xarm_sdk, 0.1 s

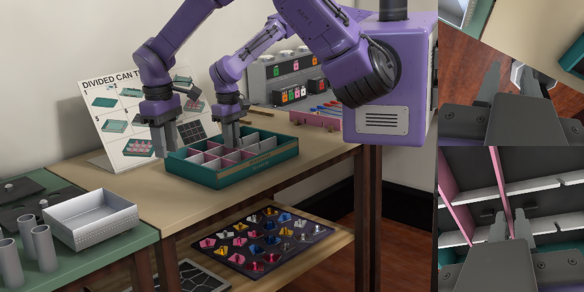R 500 -36 863, 0 0 -100, -38 -93 0, 15. L 500 304 963, 0 0 -100, -7 -100 0, 32. Base. Camera -130 1225 1335, 45 -84 -32, -89 -44 -9
right.set_servo_cartesian([500.5, -35.8, 863.0, 180.0, 0.0, -22.1])
right.set_gripper_position(136)
left.set_servo_cartesian([499.8, 304.3, 963.0, 179.8, 0.0, -3.9])
left.set_gripper_position(288)
base.move(0.0, 0.0, 0.0)

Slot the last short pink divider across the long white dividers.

right.set_servo_cartesian([484.4, -78.6, 893.6, 180.0, 0.1, -22.1])
right.set_gripper_position(217)
left.set_servo_cartesian([499.4, 304.0, 963.3, 179.9, 0.0, -3.9])
